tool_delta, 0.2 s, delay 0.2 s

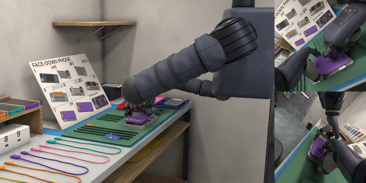R 40 417 1511, -14 94 -31, -38 -34 -86, 15, tips 17 25 107, 17 67 108, 6 43 74, -10 40 66, -22 39 60. L 10 404 1438, 0 100 0, 91 0 -41, 70, tips 14 -4 125, 23 -89 125, 6 -89 125, -10 -41 57, -22 -41 51. Base. Camera 1291, 0 20 98, 100 0 0

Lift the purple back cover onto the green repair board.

R500505498500500500485t500505499i500500500m500500500r500500500l501500500 L500500494500500500485t504454490i498524497m500523495r500500500l500500500 B500500500
